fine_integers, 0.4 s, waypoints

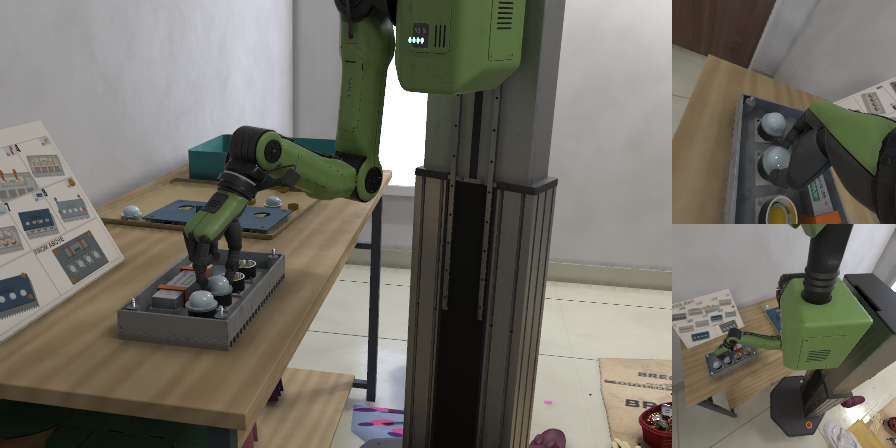R 466 -161 59, 0 0 -100, 100 -3 0, 19, tips 15 23 124, 15 69 126, 6 45 63, -10 42 56. Base. Camera 1163 623 461, -75 -59 -28, -62 78 2
46555,-16134,5929,-22498,-21925,-40,1911,1511,2271,12437,1537,6901,12552,620,4461,6284,-988,4250,5582,0,0,0

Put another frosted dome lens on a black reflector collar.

46552,-16127,5854,-22506,-21915,-14,2723,1498,1799,12454,1533,7473,12560,622,4466,6280,-986,4253,5575,0,0,4
